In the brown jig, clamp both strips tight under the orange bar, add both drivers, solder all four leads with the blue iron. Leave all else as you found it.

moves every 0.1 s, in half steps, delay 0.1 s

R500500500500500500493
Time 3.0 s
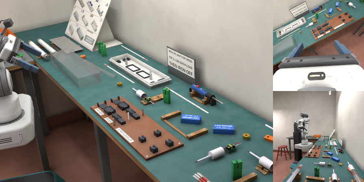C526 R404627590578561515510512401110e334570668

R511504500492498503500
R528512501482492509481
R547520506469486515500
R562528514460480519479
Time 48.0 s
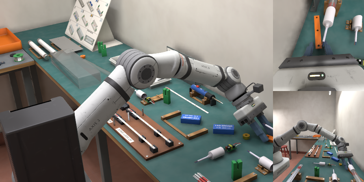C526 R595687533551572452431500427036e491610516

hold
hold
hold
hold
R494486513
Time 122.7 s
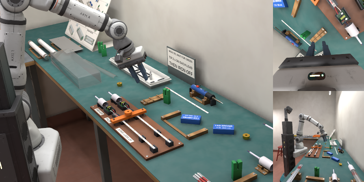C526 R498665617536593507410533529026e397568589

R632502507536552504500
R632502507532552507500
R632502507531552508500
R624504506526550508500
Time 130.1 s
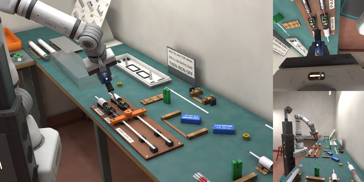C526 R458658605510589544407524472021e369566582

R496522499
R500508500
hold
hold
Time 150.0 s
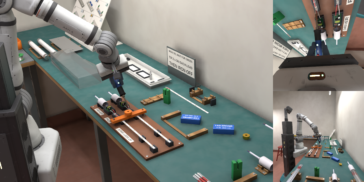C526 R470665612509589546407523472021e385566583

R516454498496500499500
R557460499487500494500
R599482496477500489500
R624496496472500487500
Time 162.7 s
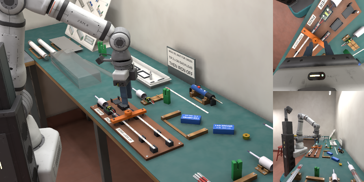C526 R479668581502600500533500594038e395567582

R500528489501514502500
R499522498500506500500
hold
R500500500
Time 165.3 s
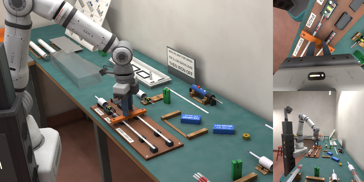C526 R479679578500600500537500593026e402569581

R503498501502400499500
R503498501502390499500
R503498503502388499500
R501498504503388501500
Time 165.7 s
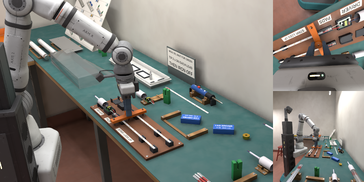C526 R479679578500600500472500596026e402569581

R501500504503386501500
R501500504503386501500
R501500504503388501500
R501498504503388501500
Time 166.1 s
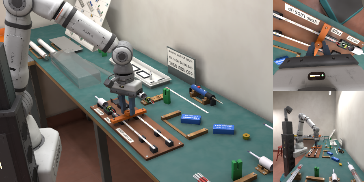C526 R479679578500600499411500545026e402569581

R501498504503386501500
R501500504503386501500
R501500504503388501500
R501500504503388501500
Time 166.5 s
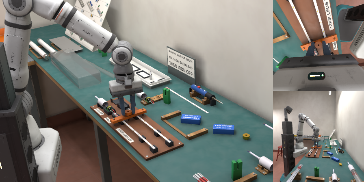C526 R480679578501600499406500465026e402569581

R499500504503390501500
R499500503503410501500
R499500503503434501500
R499500503501464502500
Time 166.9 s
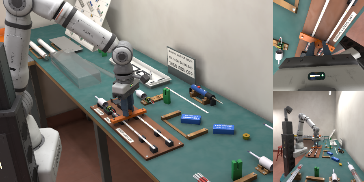C526 R480679578500600500455500411026e402569581

R499500503500486500500
hold
hold
R499500503501500502510
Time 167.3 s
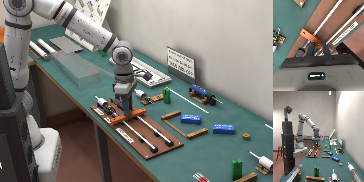C526 R480679578500600500470500405026e402569581

R499500503501500502509
hold
hold
R500498500500504500500
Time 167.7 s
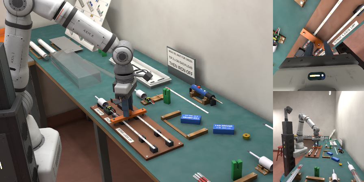C526 R479679578500600500470500405035e402569581

R500498500500522500500
R500500500500546500500
R500500500500576500500
R500500500499600498500
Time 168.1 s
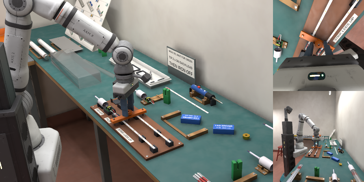C526 R479679578500600500449500414035e402569581

R500500500497610499500
R500500500498612501500
R500500500500612500500
R500500500500612500500
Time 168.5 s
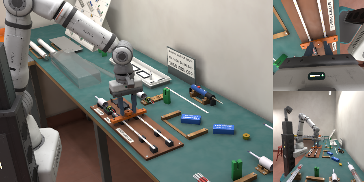C526 R480679578500600500403500478035e402569581

R500500500500612500500
R500500500498612501500
R500498500498612501500
R501498502500612500500
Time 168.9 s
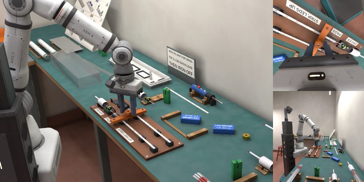C526 R479679578500600500417500556035e402569581

R500500500500612500500
R500500500500612500500
R500500500500612500500
R500500500498612501500
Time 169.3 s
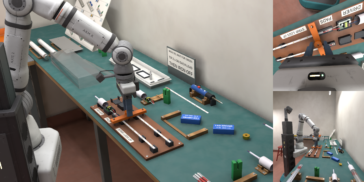C526 R480679578500600500485500599035e402569581

R500500500498612501500
R500500500500610500500
R500500500500610500500
R500500500500612500500
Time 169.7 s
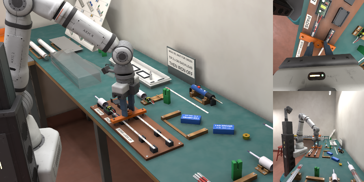C526 R479679578500600500562500579035e402569581

R500500500498612501500
R500500500498612501500
R500500500500612500500
R500500500499612498500
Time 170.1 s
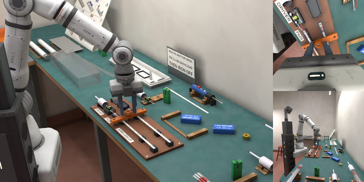C526 R480679578500600500600500508035e402569581

R500498500497612499500
R501498502498612501500
R500500500500612500500
R500500500500608500500
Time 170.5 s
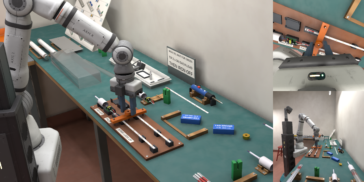C526 R480679578500600500574500432035e402569581

R500500500500588500500
R500500500500564500500
R500500500500536500500
hold
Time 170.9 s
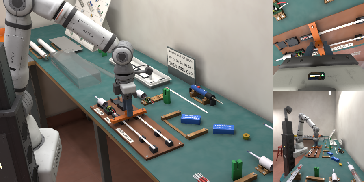C526 R480679578500600501524501403035e402569581

hold
R500500500500500500465
hold
hold
hold
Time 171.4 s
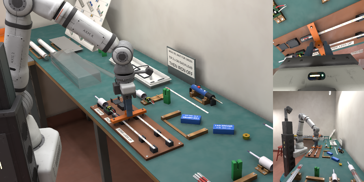C526 R480679578500600501522501402033e402569581

hold
hold
R499500503500496500500
R499500503500476500500
R499500503500452500500
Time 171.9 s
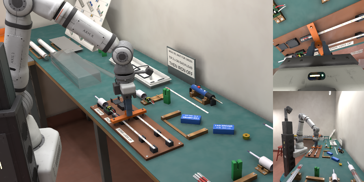C526 R480679578500600500522500403026e402569581

R499500503500422500500
R499500503500400500500
R498500501500390500500
R500500500502386499500
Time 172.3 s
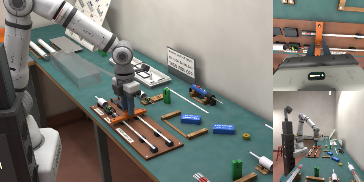C526 R480679578500600500568500426026e402569581

R500500500502386499500
R500500500502388499500
R500500500500388500500
R500500500500388500500
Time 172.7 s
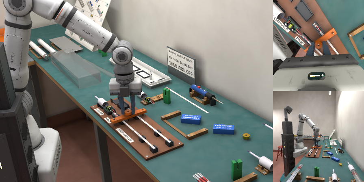C526 R479679578500600500600500500026e402569581

R500500500503388501500
R503500501503388501500
R503500501500388500500
R503500501500388500500
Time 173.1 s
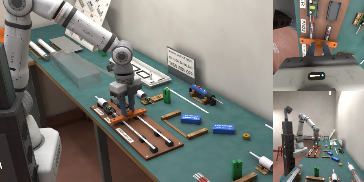C526 R479679578500600500568500573026e402569581

R503500501502388499500
R503500501502388499500
R503500501502388499500
R503500503502388499500
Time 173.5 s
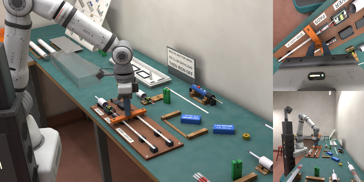C526 R479679578500600500492500600026e402569581

R503500503502388499500
R503500503503388501500
R501500504503388501500
R501500504504388501500
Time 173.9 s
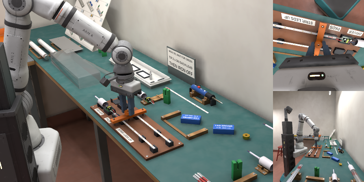C526 R479679578500600499422501562026e402569581

R501500504503388501500
R501500504503388501500
R501500504503388501500
R501500504503388501500
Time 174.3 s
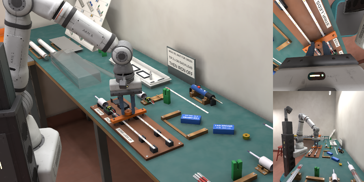C526 R479679578500600500401500485026e402569581

R499500504503388501500
R499500504503392501500
R499500504503410501500
R499500503500434500500
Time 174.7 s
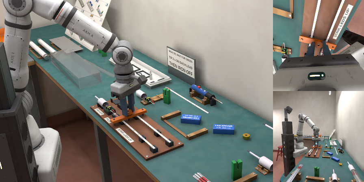C526 R480679578500600500443500418026e402569581

R499500503500464500500
hold
hold
R499500503501502502510
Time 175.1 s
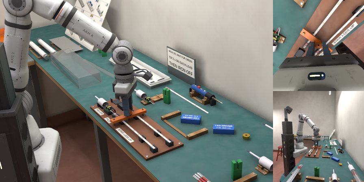C526 R480679578500600500471500404026e402569581

R499500503501502502509
hold
hold
R500500500500504500500
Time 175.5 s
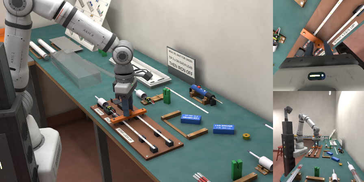C526 R480679578500600500470500405035e402569581

R500500500500522500500
R500500500500548500500
R500500500500578500500
R500500500499598498500
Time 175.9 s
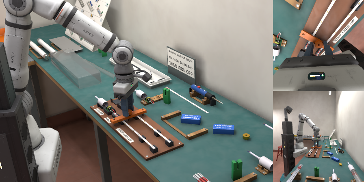C526 R480679578500600500454500411035e402569581

R500498500497608499500
R500498500498612501500
R500500500500612500500
R500500500500612500500
